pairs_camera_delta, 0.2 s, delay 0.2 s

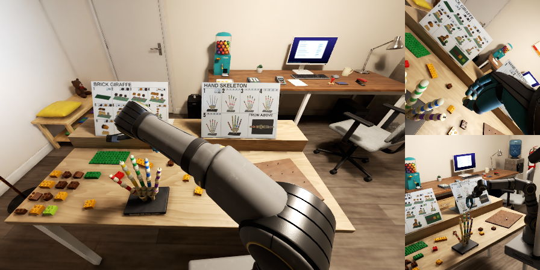R -152 43 531, -1 76 65, 3 -65 76, 6, tips 13 30 104, 20 49 104, 6 49 105. Base. Camera 1416, 0 -79 -62

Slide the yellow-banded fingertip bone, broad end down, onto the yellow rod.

position x=-108 y=-6 z=-38 rotation rx=+0.6 ry=-1.6 rz=-2.8 grip=-6 thumb thumb_x=+0 thumb_y=+4 thumb_z=-1 index index_x=-1 index_y=-1 index_z=+0 middle middle_x=+0 middle_y=-2 middle_z=-1
